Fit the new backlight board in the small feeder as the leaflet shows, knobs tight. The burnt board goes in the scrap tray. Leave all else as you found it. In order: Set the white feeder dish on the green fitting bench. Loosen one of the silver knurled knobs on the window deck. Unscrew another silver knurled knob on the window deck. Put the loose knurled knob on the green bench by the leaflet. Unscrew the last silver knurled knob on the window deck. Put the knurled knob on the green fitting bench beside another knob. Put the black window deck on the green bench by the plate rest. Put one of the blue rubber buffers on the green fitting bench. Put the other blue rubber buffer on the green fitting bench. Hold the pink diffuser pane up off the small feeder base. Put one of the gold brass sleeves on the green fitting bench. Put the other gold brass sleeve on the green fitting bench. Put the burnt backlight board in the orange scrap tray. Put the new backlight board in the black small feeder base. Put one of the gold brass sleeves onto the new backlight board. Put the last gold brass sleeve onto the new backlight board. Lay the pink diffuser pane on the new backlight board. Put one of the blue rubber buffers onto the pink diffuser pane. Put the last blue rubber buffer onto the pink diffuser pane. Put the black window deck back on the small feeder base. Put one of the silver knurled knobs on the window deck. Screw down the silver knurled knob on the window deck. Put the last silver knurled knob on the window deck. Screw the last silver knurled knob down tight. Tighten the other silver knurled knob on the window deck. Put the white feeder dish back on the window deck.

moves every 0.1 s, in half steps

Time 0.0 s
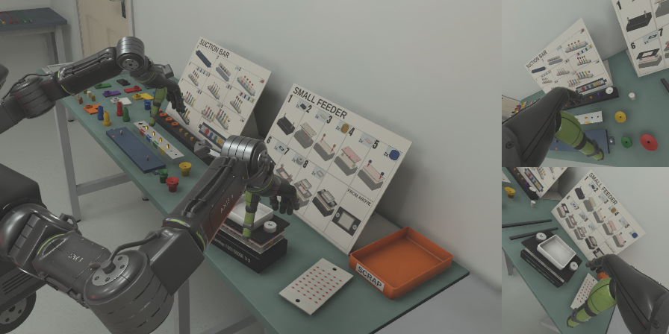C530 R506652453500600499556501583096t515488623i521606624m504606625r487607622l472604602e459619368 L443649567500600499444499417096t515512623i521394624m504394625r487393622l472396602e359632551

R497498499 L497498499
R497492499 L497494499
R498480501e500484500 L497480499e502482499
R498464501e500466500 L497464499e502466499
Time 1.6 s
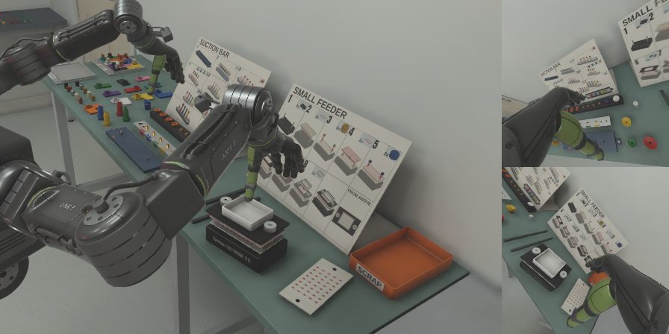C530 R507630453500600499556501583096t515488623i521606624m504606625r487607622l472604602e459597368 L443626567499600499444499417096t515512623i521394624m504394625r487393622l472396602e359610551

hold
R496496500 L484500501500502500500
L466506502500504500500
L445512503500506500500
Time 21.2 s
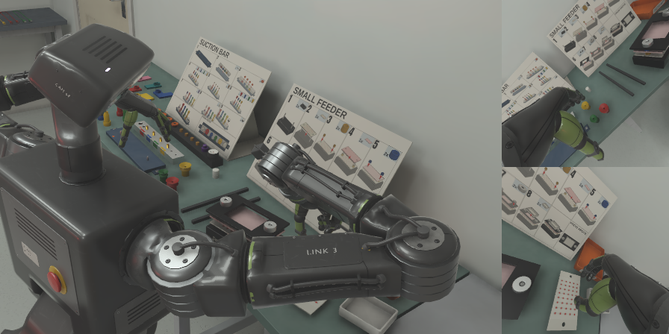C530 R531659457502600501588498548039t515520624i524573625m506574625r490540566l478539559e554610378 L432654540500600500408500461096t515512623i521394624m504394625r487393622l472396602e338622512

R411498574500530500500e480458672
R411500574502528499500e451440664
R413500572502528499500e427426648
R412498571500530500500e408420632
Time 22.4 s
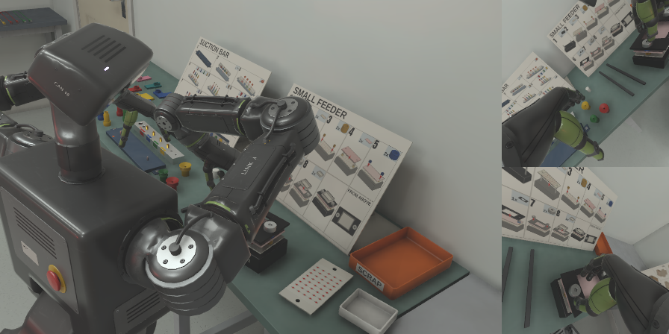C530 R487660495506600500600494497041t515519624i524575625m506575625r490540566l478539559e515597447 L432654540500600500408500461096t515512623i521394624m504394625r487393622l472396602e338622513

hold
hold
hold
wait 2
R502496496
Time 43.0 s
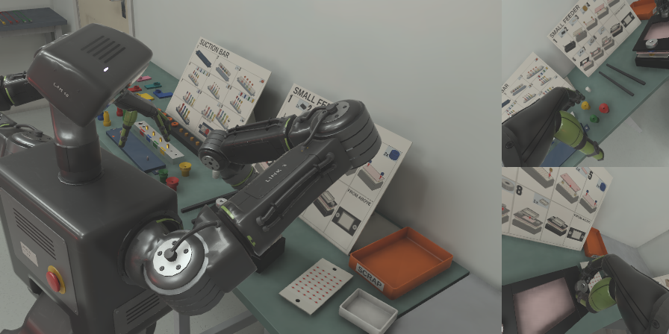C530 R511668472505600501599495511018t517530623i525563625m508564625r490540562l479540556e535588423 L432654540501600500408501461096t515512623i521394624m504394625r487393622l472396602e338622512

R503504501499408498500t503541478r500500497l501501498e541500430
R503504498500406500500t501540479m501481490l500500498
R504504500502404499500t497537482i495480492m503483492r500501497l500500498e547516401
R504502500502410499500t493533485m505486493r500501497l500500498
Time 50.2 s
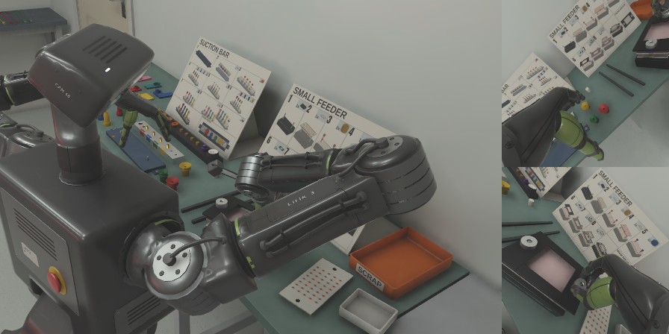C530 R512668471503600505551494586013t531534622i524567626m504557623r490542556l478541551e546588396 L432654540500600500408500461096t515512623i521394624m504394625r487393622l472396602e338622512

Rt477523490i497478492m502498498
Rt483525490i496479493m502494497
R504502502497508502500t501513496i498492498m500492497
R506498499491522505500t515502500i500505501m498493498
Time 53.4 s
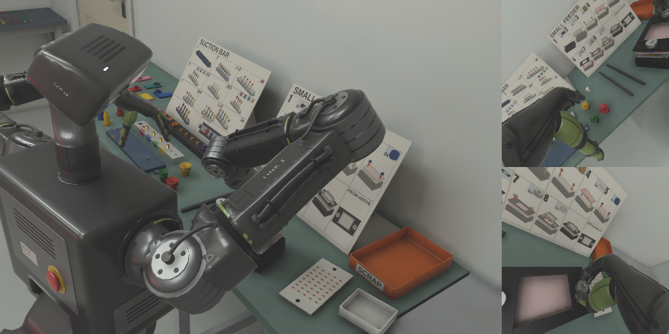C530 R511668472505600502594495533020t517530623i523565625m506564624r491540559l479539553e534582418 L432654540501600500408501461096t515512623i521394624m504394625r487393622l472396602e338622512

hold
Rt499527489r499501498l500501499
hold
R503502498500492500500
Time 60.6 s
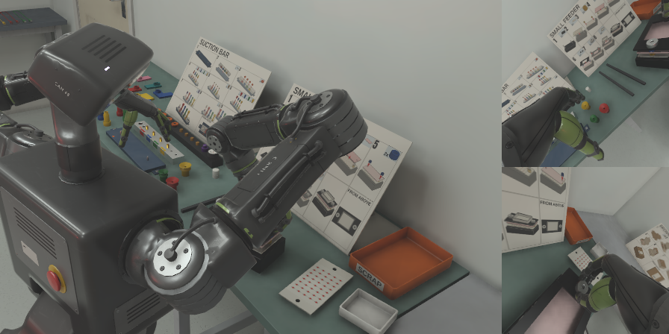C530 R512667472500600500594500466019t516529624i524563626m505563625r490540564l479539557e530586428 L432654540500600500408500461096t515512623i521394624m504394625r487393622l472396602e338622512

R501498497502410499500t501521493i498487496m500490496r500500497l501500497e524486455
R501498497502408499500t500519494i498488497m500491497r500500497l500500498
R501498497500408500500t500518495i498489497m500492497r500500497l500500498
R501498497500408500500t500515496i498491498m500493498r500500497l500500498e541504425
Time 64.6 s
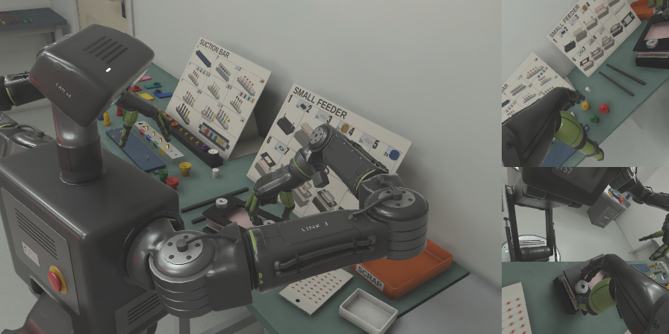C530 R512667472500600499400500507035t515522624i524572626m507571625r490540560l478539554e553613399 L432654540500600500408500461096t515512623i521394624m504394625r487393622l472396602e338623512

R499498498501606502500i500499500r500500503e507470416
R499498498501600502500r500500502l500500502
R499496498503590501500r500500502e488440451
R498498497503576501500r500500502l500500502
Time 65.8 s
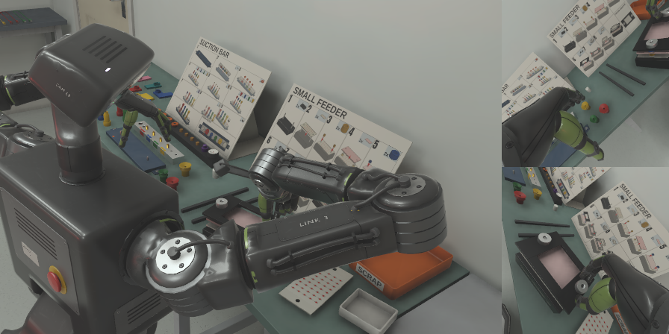C530 R511667472500600500537500593034t515522624i524571626m507571625r490540566l478539560e551599392 L432654540500600500408500461096t515512623i521394624m504394625r487393622l472396602e338622512

R500498500500606500500e466468608
R500500500500610500500
R501500497499614498500e449480611
R501500497497614499500e446488599
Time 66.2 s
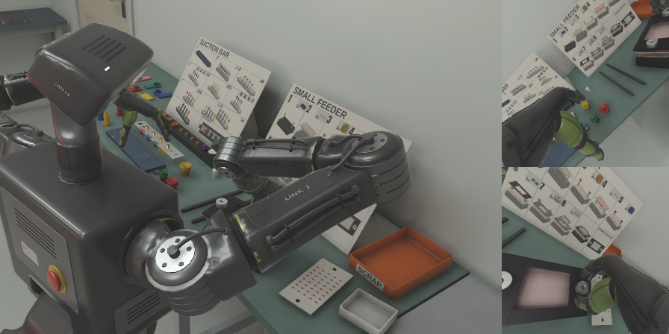C530 R512667472500600501593500538034t515522624i524571626m507571625r490540566l478539560e543594414 L432654540500600500408500461096t515512623i521394624m504394625r487393622l472396602e338622512

R499500498498614501500e437470584
R498500497498614501500e433460567
R500496496498614501500
R501498497498604501500e469500538
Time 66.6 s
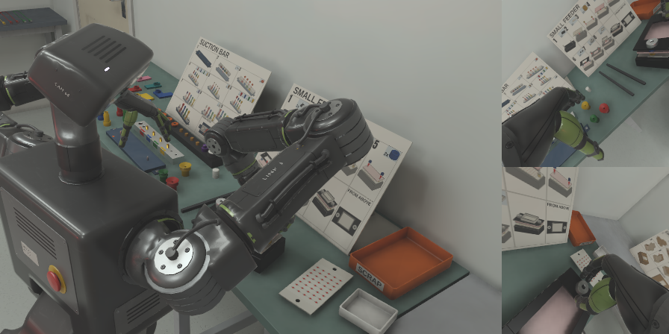C530 R511667472500600501590500456034t515522624i524571626m507571625r490540566l478539560e531590429 L432654540500600500408500461096t515512623i521394624m504394625r487393622l472396602e338623512

R501498497498562501500
hold
R500498496500502500500
hold
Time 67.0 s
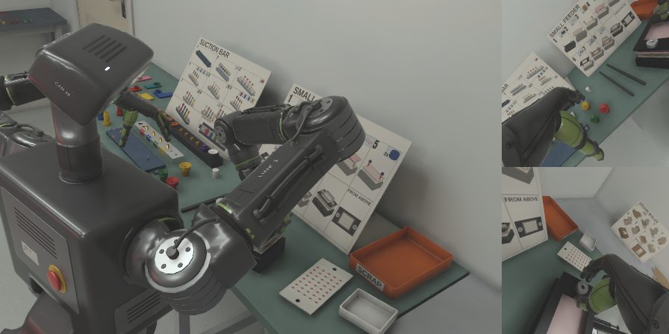C530 R512667472500600500574500433034t515522624i524571626m507571625r490540566l478539560e529590431 L432654540500600500408500461096t515512623i521394624m504394625r487393622l472396602e338622512

hold
R500500500500498500500t500505500i500494500m500495500
R500500500500496500500
R501498497500492500500t500505500i500494500m500495500
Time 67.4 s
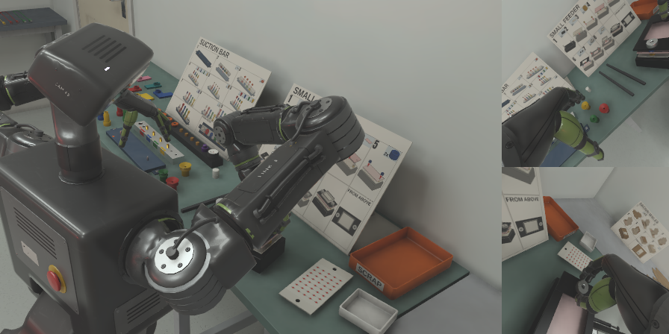C530 R512667472500600500575499434026t515526624i524566626m506568626r490540566l478539560e529590432 L432654540500600500408500461096t515512623i521394624m504394625r487393622l472396602e338622512

R501498497500488500500t500502500i500499500m500498500
R501498497500470500500t501508498i499495498m500497498r500500499l501500499
R501498497500448500500t501516495i499492497m499493497r500500497l501500497
R501498497502428499500t501519494i499490497m499492497
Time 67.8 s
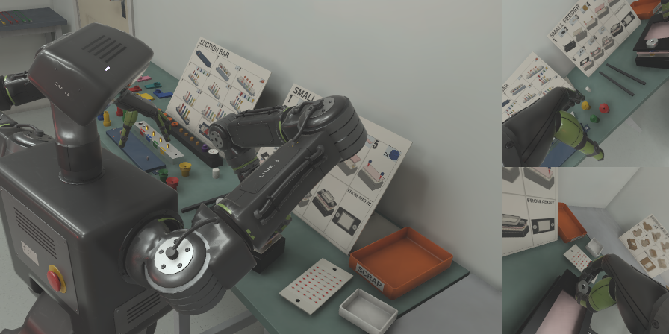C530 R512667472500600499588499452021t516529624i523564625m506565624r490540565l479539559e530589430 L432654540500600500408500461096t515512623i521394624m504394625r487393622l472396602e338622512

R501496497503414501500t501521493i499490497m500491497r500500497l501500497e518482461
R502496496500408500500t501522492i498489496m500491496r500500497l501501497
R502496496500408500500t502525491i498487496m500489496
R501498497502408499500t502527489i498486495m500489495r500500497l500500498e537498435
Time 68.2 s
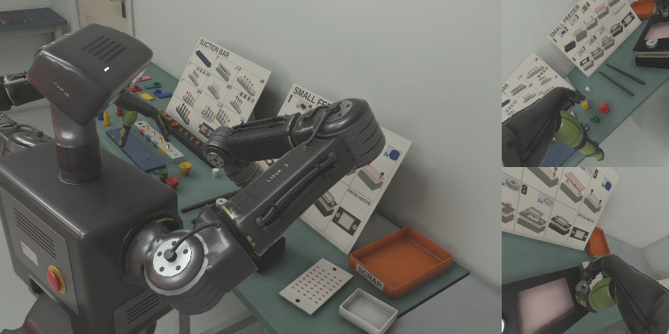C530 R511667472500600500599500517020t516529624i523564625m506564624r490540561l479540555e536587420 L432654540500600500408500461096t515512623i521394624m504394625r487393622l472396602e338622512

R502498499502408499500t502527489l500500498
R503496498500410500500t501525491i498488496m500490496r500501497l500500498
R503496498500410500500t501523491i498489496m499491496l500501498e542520408
R502496499501408502500t501521493i498490497r500501498
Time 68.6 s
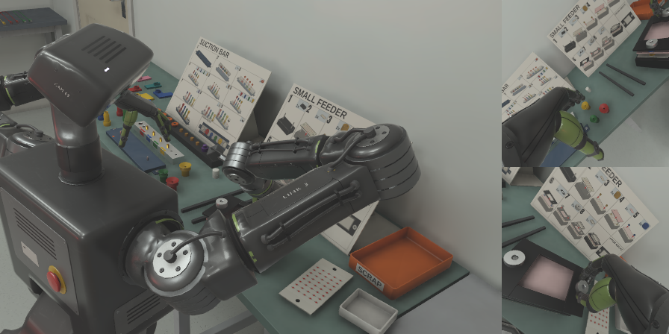C530 R511667472500600500566500575020t516529624i524563625m506564624r490541558l479540552e545589402 L432654540500600500408500461096t515512623i521394624m504394625r487393622l472396602e338622512

R502496499501408502500t500520493m500493497r500501498l500501499e530524408
R503498498501414502500t500519494i499491497l500501499
R502498499500420500500t500518494r500501499e508506448
R502498499501428502500r499501499
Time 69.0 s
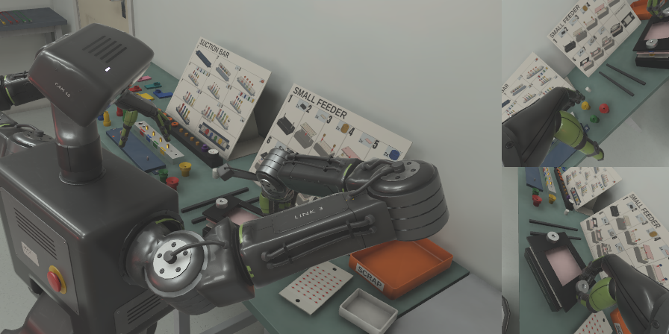C530 R511667472500600499515501599020t515530624i524564625m506565624r490542556l478541551e549593387 L432654540500600500408500461096t515512623i521394624m504394625r487393622l472396602e338622512

R502496499501434502500l500501500
R502496499501438502500
R503496501503436501500t501520493i498489497m499491497r500501500e517548494
R502496499502434499500t501521493
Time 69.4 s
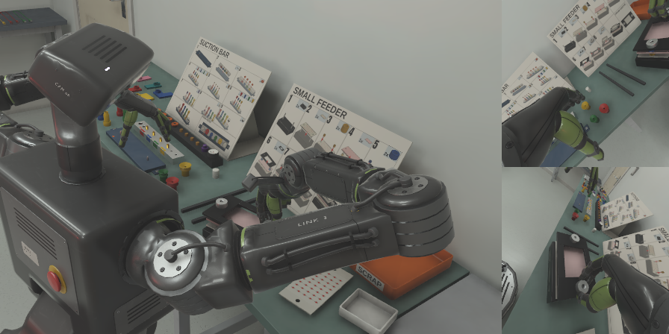C530 R511667472500600499461500592020t515529624i524564625m506564624r490543556l478542551e551598383 L432654540500600500408500461096t515512623i521394624m504394625r487393622l472396602e338622512

R502496499502430499500
R500496500500422500500t501520493
R500496500500412500500t501518494i498490497
R500496500500406500500t500517494m500492497e500532566
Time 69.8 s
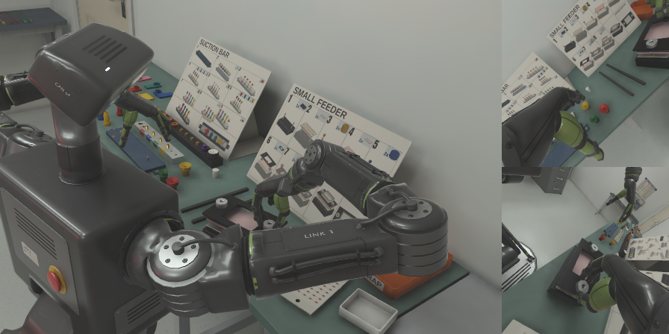C530 R512667472500600500417500556020t515530624i524564625m506564625r490543556l478542551e554610390 L432654540500600500408500461096t515512623i521394624m504394625r487393622l472396602e338622512

R500496500500406500500t500517495m500493497
R500496500500406500500t500516495i498491497e487514581
R499496498500406500500
R499496498499406498500
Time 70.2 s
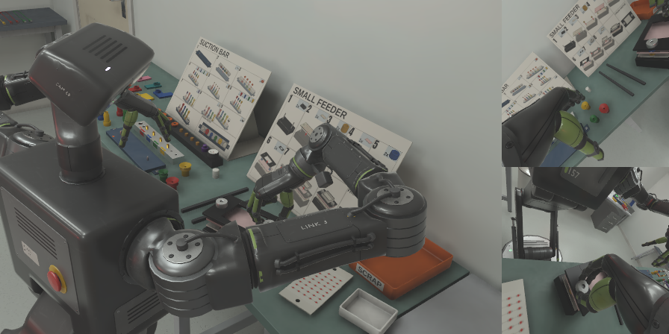C530 R512667472499600500400499500020t515529624i524564625m506564625r490543556l478542551e552614406 L432654540500600500408500461096t515512623i521394624m504394625r487393622l472396602e338622512

R499496498499406498500t500517494e469500583
R499496498501406497500t500519494i499490497m500492497
R499496498501410497500t500520493i499489496
R499496498499440498500t500521492i498488496m500491496e476498545
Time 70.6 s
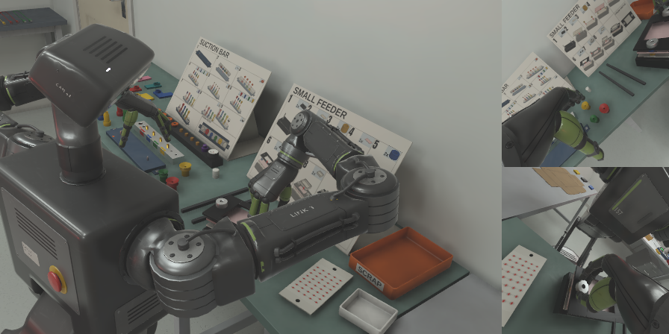C530 R512667472499600501428500431020t515530624i524564625m506564625r490543556l478542551e546615421 L432654540500600500408500461096t515512623i521394624m504394625r487393622l472396602e338623512

hold
hold
Rt500522492
Rt500519494i499490497m500492497
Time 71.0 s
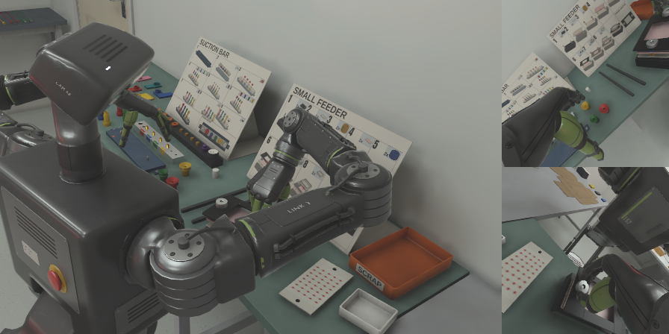C530 R512667472499600500435499424020t515530623i523564625m506564625r490543556l478542551e545614423 L432654540500600500408500461096t515512623i521394624m504394625r487393622l472396602e338622512

R499496498499512498500t500507498i500496499m500497499
R499496498499528498500t500499500i500501500m500501500
R501496497502560499500t500497500i499503500m500503500e521496459
R501496497502594499500t500496500i499505500m500504500
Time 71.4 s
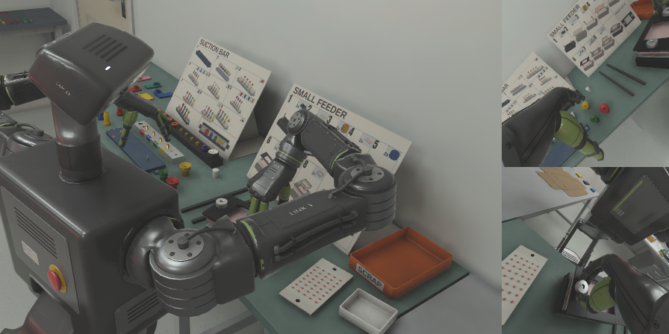C530 R511667472500600500419500441024t515527624i524566625m506566625r490543556l478542551e547614419 L432654540500600500408500461096t515512623i521394624m504394625r487393622l472396602e338622512

R502498496500610500500m500504500e536496410
R501500494499612503500
R500498496501614502500t500498500r500500503l500500503e524484398
R501498497501614502500i501501500m500501500r500498506l501498505
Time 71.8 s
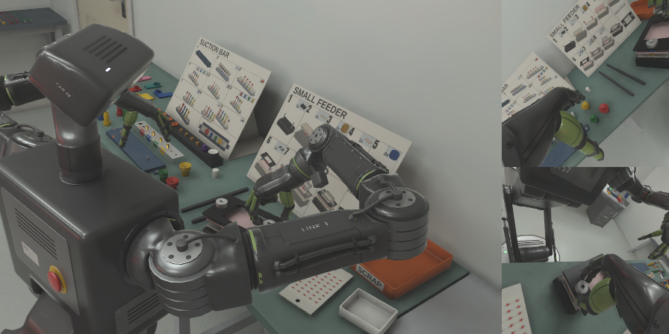C530 R512667472500600499402501519030t515524624i523570625m506569625r490543557l478542552e553612399 L432654540500600500408500461096t515512623i521394624m504394625r487393622l472396602e338622512

R501498497501604502500r500496505l501497506e505466417
R501500497500594500500r500498505l500499503
R499498498500584500500r500499504l500500502
R499498498503572501500t500499501r500501503l500500502e484440470
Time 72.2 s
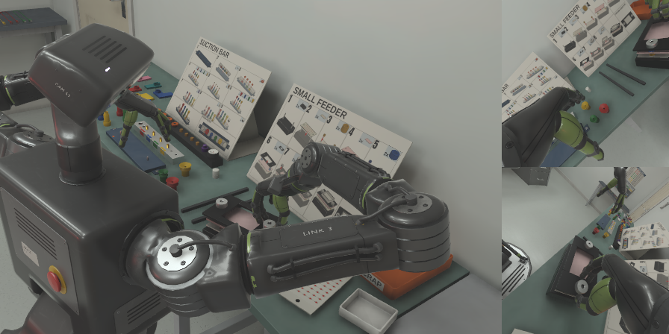C530 R512667472500600499438501579032t515523624i524570625m506570625r490540564l478540557e553604385 L432654540500600500408500461096t515512623i521394624m504394625r487393622l472396602e338622512

R499498498503564501500r500500502
R498498497500560500500
R500500496498560501500e490478504
R501500497498562501500l501499501e508518505
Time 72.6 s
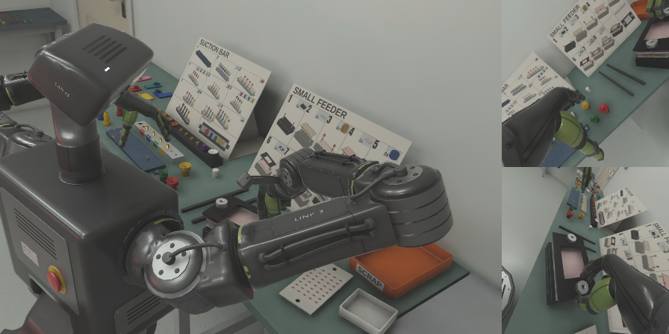C530 R511667472500600500474500596033t515522625i524570625m506570625r490540566l478540559e549593384 L432654540500600500408500461096t515512623i521394624m504394625r487393622l472396602e338622512

R502500499500564500500e514536515
R503498501502568499500
R502498499500580500500
R500498500500592500500
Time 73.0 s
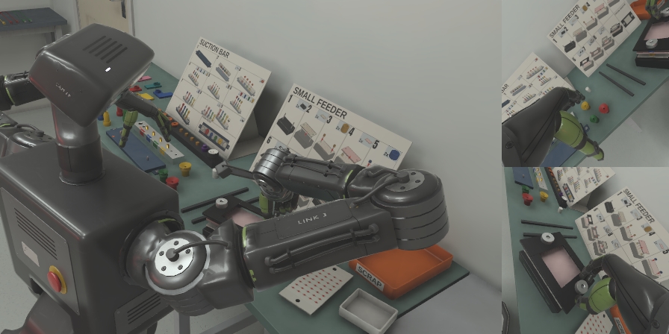C530 R512667472500600500523500597033t515522625i524570625m506570625r490540566l479539560e550597390 L432654540500600500408500461096t515512623i521394624m504394625r487393622l472396602e338622512

R498500501500602500500
R500500500500610500500e457470613
R499500498500614500500
R501498497497614499500e446486604
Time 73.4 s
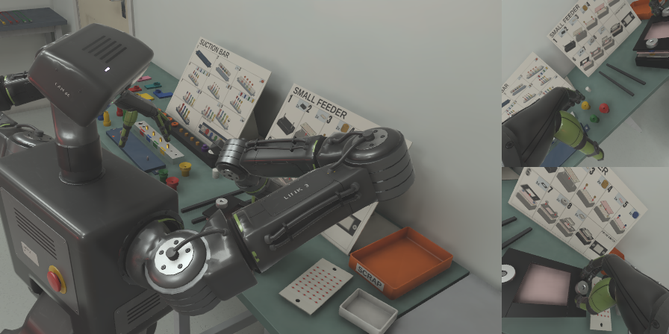C530 R512667472500600501589500545033t515522625i524570625m506570625r490540566l479539560e543592412 L432654540500600500408500461096t515512623i521394624m504394625r487393622l472396602e338622512

R500500496497614499500e448492591
R500500496498614501500e442480573
R498500497498614501500
R499498498498612501500e458494547
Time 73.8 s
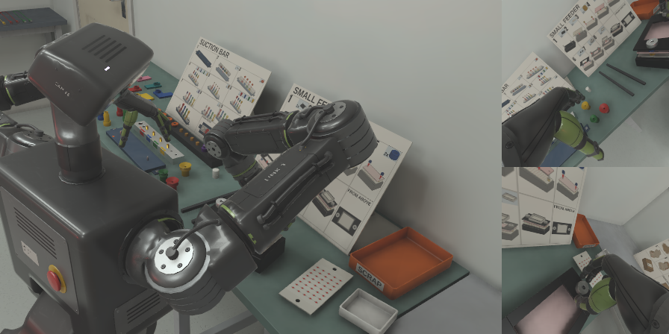C530 R512667472501600501593500464033t515522625i524570625m506570625r490540566l479539560e532590428 L432654540500600500408500461096t515512623i521394624m504394625r487393622l472396602e338622512

R499498498498580501500e467488530
R501498497500536500500
R501498497
R501498497
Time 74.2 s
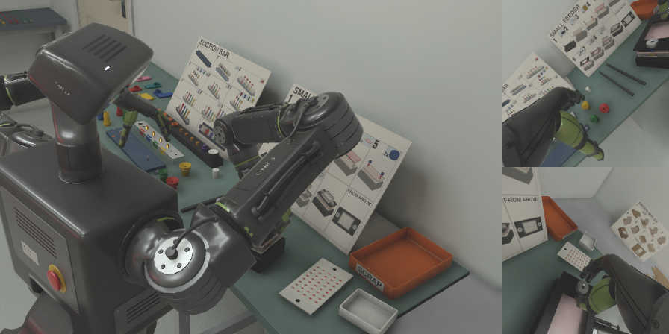C530 R512667472501600500574499433033t515522625i524570625m506570625r490540566l479539560e528588432 L432654540500600500408500461096t515512623i521394624m504394625r487393622l472396602e338622512

Rt500503500i500498500m500499501
R499498498500498500500t500506500i500495500m500496501
R499498498500496500500
R501498497500494500500t500505500i500495500m500494500
